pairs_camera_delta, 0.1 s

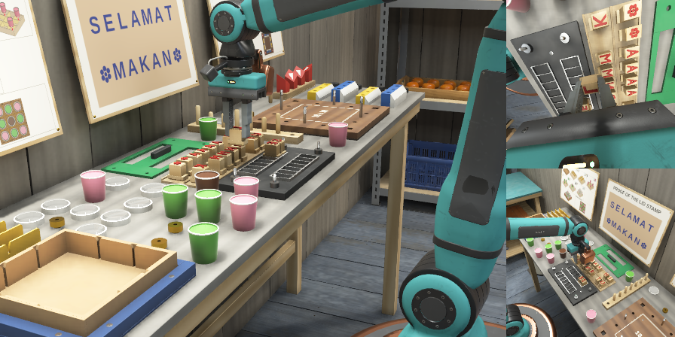R -32 -78 1389, 1 95 31, -90 -13 41, 27. Camera 455, -1 -95 -31

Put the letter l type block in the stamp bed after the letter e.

position x=+48 y=-11 z=+27 rotation rx=+0.4 ry=+0.1 rz=-0.3 grip=-9
